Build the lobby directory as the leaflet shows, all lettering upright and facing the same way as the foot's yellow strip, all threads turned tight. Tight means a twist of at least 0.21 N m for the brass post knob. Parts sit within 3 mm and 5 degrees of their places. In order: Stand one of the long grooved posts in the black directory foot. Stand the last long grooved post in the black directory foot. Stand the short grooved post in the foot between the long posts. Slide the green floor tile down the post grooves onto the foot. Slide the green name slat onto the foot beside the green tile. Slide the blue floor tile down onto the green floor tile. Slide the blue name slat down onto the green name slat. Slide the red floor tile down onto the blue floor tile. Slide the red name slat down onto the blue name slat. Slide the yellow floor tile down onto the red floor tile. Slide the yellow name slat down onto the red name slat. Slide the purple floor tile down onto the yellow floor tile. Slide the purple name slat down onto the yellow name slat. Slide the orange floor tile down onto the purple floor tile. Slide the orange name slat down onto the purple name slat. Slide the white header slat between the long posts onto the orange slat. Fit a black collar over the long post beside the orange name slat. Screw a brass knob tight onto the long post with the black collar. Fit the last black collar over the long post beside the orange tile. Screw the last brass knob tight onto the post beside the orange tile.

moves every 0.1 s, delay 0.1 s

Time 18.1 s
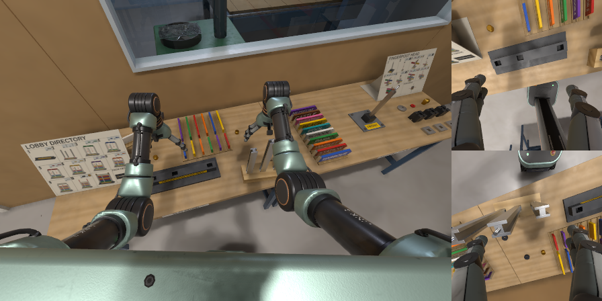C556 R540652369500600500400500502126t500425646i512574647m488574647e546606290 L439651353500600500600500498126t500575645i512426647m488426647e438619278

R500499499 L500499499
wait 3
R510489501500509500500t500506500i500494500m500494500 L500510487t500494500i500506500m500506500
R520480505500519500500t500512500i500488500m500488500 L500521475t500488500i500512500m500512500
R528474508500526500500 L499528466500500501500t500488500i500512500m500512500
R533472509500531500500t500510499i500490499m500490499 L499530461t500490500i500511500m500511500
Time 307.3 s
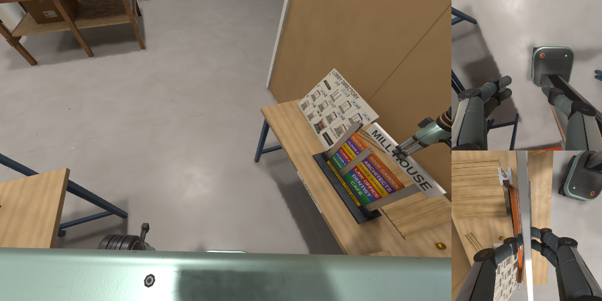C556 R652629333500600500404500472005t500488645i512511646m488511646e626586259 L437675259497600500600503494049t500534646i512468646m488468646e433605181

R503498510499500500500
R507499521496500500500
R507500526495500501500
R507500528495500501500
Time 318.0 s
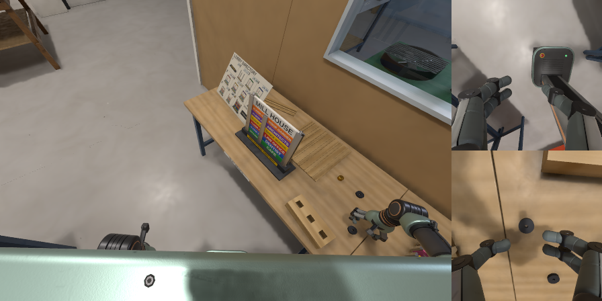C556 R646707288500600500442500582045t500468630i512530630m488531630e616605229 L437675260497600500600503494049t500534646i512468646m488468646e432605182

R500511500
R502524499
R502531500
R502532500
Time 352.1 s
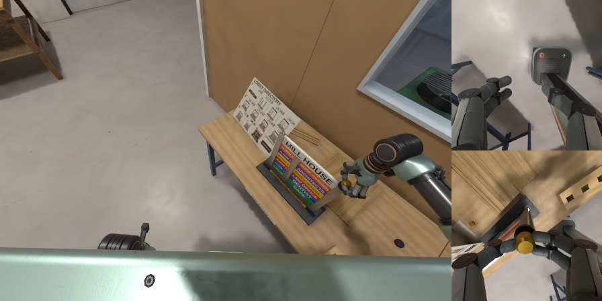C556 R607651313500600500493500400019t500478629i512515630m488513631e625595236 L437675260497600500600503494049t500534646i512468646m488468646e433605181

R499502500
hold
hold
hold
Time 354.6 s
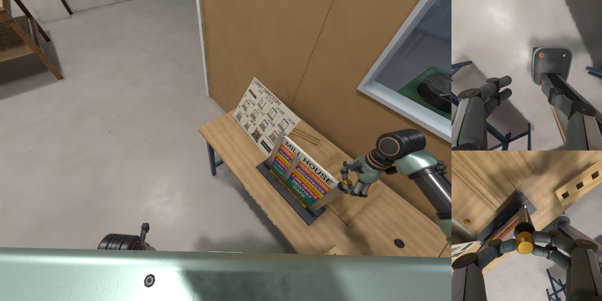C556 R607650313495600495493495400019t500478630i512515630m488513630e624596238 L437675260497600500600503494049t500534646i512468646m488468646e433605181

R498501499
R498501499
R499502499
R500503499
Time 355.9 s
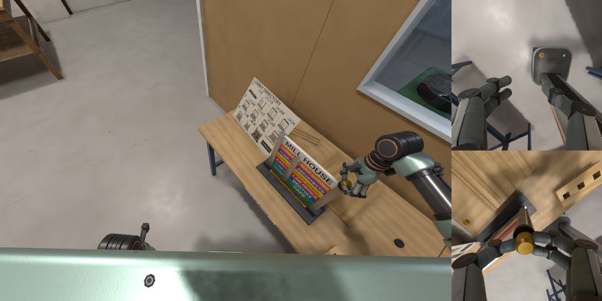C556 R608652314495600495493495400019t500478629i512515629m488513630e623597238 L437675260497600500600503494049t500534646i512468646m488468646e433605181

R499497499
R500495500
R499493500
R490492500501500499500
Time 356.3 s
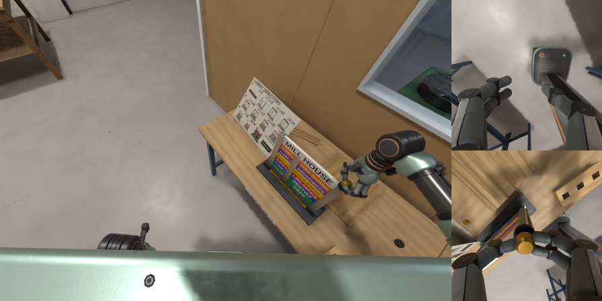C556 R607651313495600495493495400019t500478630i512515630m488513630e624596238 L437675259497600500600503494049t500534646i512468646m488468646e433605181

R479493502503500497500
R476495503504500497500
R478495502503500497500
R486496501
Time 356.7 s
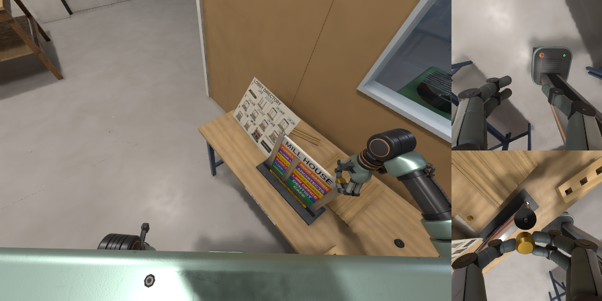C556 R600648314499600499493499400019t500478630i512515630m488513630e620601239 L437675260497600500600503494049t500534646i512468646m488468646e433605181

hold
hold
hold
hold
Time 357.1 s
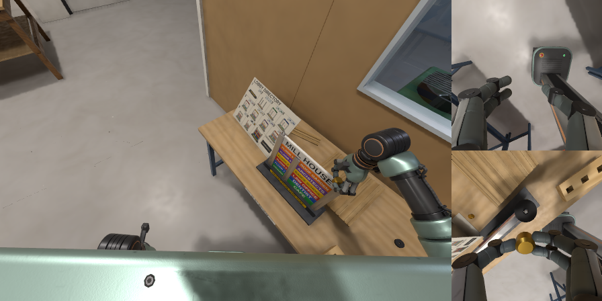C556 R598648315500600500493500400019t500478630i512515630m488513630e617605239 L437675259497600500600503494049t500534646i512468646m488468646e433605181

hold
R511501498498500502500
R523503496497500504500
R524503496497500504500
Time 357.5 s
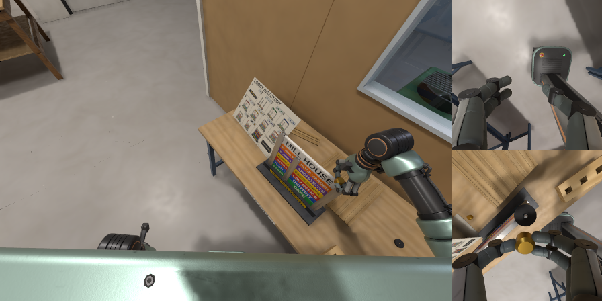C556 R600648314499600498493498400019t500478630i512515630m488513630e619603239 L437675260497600500600503494049t500534646i512468646m488468646e433605181

R518502497497500503500
R509501498
R502500499
R498500499
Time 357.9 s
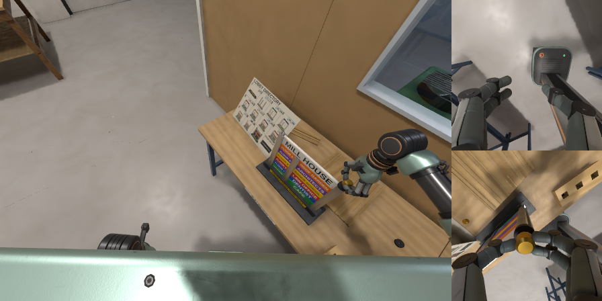C556 R608650313494600494493494400019t500478630i512515630m488513630e624596238 L437675260497600500600503494049t500534646i512468646m488468646e433605181

R498501499
R499502499
R500503500i500494498
R499503500
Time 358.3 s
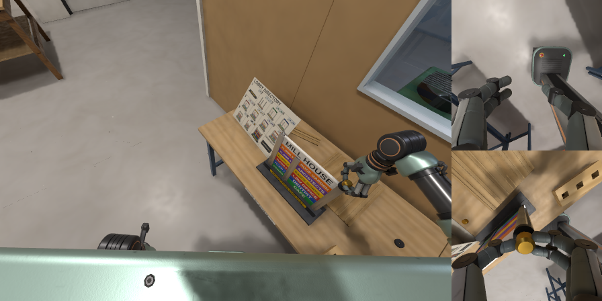C556 R608651313494600494493494400019t500478630i512515630m488513630e624596238 L437675260497600500600503494049t500534646i512468646m488468646e433605181

R499503500
hold
R498500499
hold
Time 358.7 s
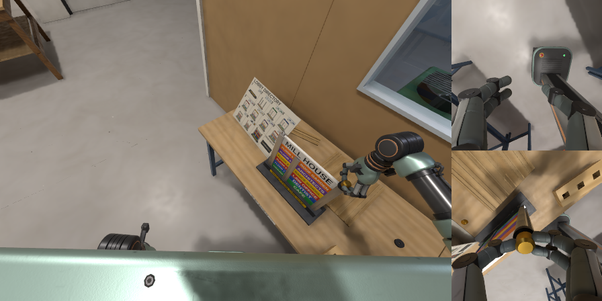C556 R608652313494600494493494400019t500478630i512515630m488513631e623598238 L437675260497600500600503494049t500534646i512468646m488468646e433605181

hold
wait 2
R499500500502521497500
R498500500504542493500
R497500500503550494500
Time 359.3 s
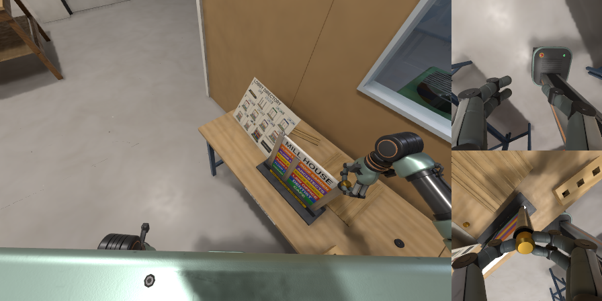C556 R608652313496600496481495402019t500478630i512515630m488513631e623597237 L437675260497600500600503494049t500534646i512468646m488468646e433605181

R497500501502553498500
R498500502501554499500
R499500502500554500500
R500500502500554500500t500508496
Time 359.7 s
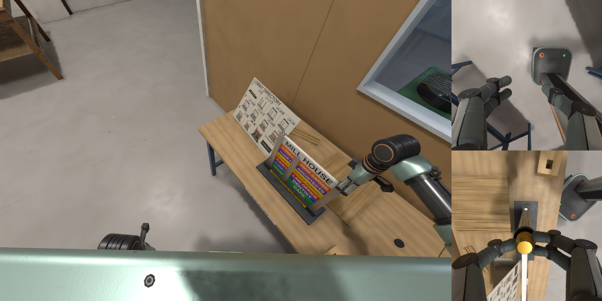C556 R607653314500600500416500445019t500478630i512515630m488513630e623598237 L437675260497600500600503494049t500534646i512468646m488468646e433605181

R500500502500554499500
R500500501500554499500
R500500501500554500500
R501500501500554500500
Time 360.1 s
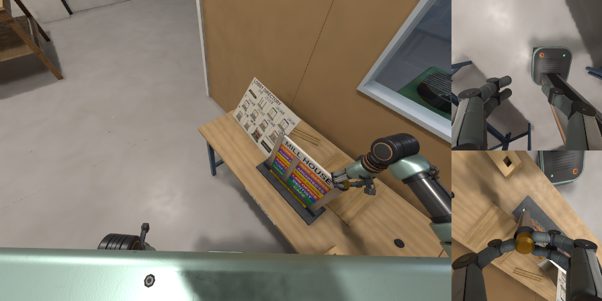C556 R607653315500600500403500523019t500478630i512515630m488513630e622598237 L437675260497600500600503494049t500534646i512468646m488468646e433605181

R501500501500555499500
R501500500500555499500
R501500500500554500500
R501500499500555500500
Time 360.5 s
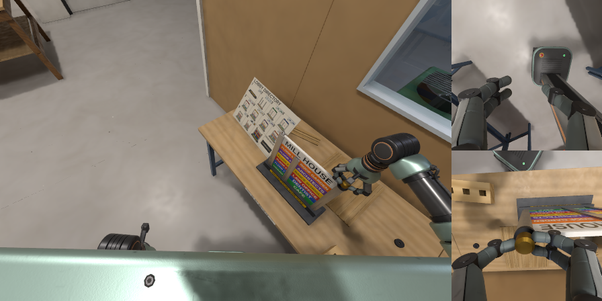C556 R608653315500600500450500587019t500478630i512515630m488513630e623598237 L437675260497600500600503494049t500534646i512468646m488468646e433605181

R501500499500554500500
R501500499500554500500
R501500498499555500500
R500500498499554500500
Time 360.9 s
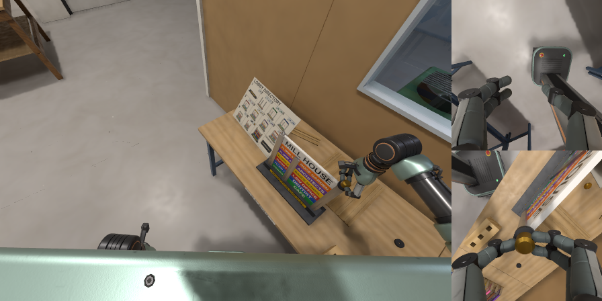C556 R609653315500600501521499598019t500478630i512515630m488513630e624597237 L437675260497600500600503494049t500534646i512468646m488468646e433605181

R500500498500554500500
R500500498500555500500
R499500497500555500500
R499500498500554500500
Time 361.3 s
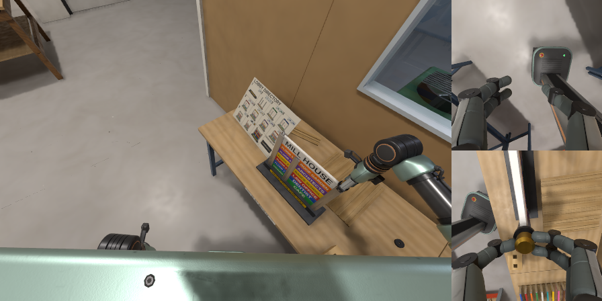C556 R609653314500600500591500542019t500478630i512515630m488513630e624596236 L437675260497600500600503494049t500534646i512468646m488468646e433605181

R499500498500555501500
R498500499500554501500
R497500499500554500500
R497500499500554500500
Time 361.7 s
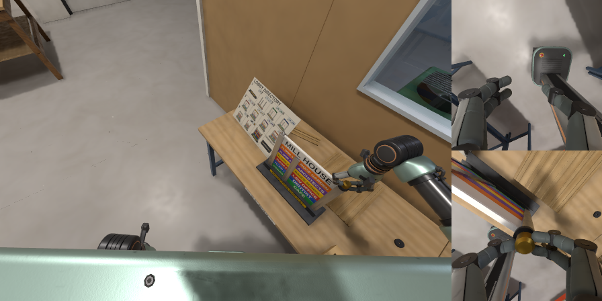C556 R609653313500600500593500463019t500478630i512515630m488513630e625595236 L437675260497600500600503494049t500534646i512468646m488468646e433605181

R497500499500553501500
R498500500500536501500
hold
hold
